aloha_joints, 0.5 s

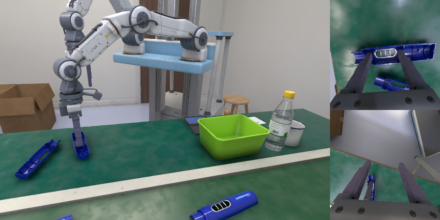R joints -5 31 113 0 36 -55, 679 -150 163, 0 0 -100, -87 50 0, 62. L joints -19 73 55 0 52 -12, 825 -3 24, 0 0 -100, 51 86 0, 58. Torso joints 708. Camera 1181 545 389, -80 -45 -39, -50 86 4
[-0.331, 1.279, 0.955, 0.002, 0.909, -0.208, 0.73, -0.088, 0.542, 1.970, -0.003, 0.629, -0.957, 0.78, 0.708]

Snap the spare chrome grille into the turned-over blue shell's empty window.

[-0.331, 1.282, 0.950, 0.002, 0.913, -0.208, 0.23, -0.088, 0.542, 1.970, -0.003, 0.629, -0.957, 0.78, 0.708]
